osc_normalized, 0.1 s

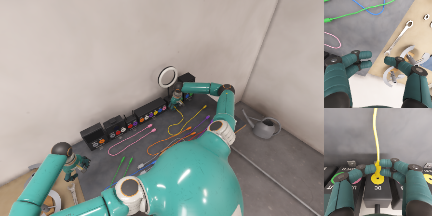R 549 -330 43, 19 2 -98, -9 100 0, 5, tips 0 -12 129, 12 10 130, -12 10 131. L 373 397 176, 11 6 -99, -42 91 1, 24, tips 0 21 130, 12 -20 131, -12 -20 131. Base. Camera -185 217 994, 60 -35 -72, -56 -83 -6

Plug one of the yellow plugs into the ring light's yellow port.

[0.019, -0.002, -0.006, 0.000, 0.000, 0.000, 1.00, 0.000, 0.000, 0.000, 0.000, 0.000, 0.000, 0.000, 0.000, 0.000, 0.000, 0.000, 0.000, 0.000, 0.000, 0.000, 0.61, 0.000, 0.000, 0.000, 0.000, 0.000, 0.000, 0.000, 0.000, 0.000, 0.000, 0.000, 0.000]
